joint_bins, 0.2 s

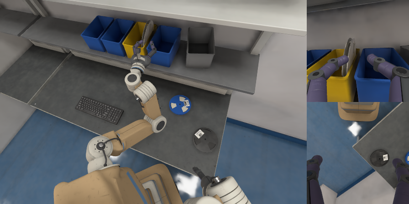R joints 154 -17 -123 71 -56 71 93, 347 6 492, 0 0 -100, 0 100 0, 126, tips 0 -74 146, 0 74 147. L joints 61 11 26 122 70 -58 0, 400 672 603, 58 82 3, 82 -57 -5, 34, tips 0 25 146, 0 -25 146. Torso joints 436. Camera 258 85 1105, 8 47 -88, 92 -38 -12

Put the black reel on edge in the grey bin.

128 128 128 128 128 128 128 255 128 128 128 128 128 128 105 109 121 152 123 133 134 124 128 142 128 128 114 128 128
